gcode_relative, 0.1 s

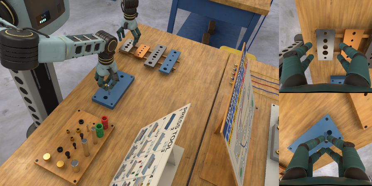R 417 -54 88, 0 -1 -100, -59 -81 1, 3, tips 19 -9 131, 19 11 131, -19 6 130, -19 -6 130. L 333 315 67, 0 0 -100, 100 0 0, 66, tips 19 41 131, 19 -41 132, -19 -41 132, -19 41 131. Camera 791 -629 803, -24 62 -74, 90 43 7

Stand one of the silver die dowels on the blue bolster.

T1 G91 G1 X-2.6 Y20.5 Z-0.7 A0.0 B0.0 C0.0 S0.0
T2 G91 G1 X0.0 Y0.0 Z0.0 A0.0 B0.0 C0.0 S66.3
